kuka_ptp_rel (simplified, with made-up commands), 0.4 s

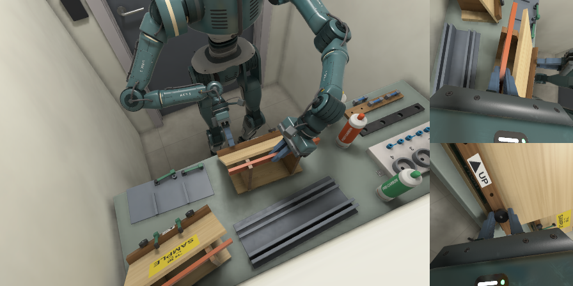R joints 27 45 -76 127 -18 -81 6, 409 -158 71, 81 -5 -58, 56 -21 80, 28. L joints 76 3 -70 48 -85 72 -54, 578 -84 194, -4 -58 -81, -100 6 1, 9. Torso joints 484. Base. Camera 839 -321 842, -51 12 -86, 38 92 -10

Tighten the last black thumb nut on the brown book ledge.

R: PTP_REL {A1 -10.83, A2 -2.95, A3 12.61, A4 0.43, A5 -1.27, A6 2.91, A7 36.03}
R: GRIP(0.0)
L: PTP_REL {A1 0.03, A2 0.03, A3 0.01, A4 0.07, A5 0.01, A6 0.03, A7 0.05}
L: GRIP(0.0)
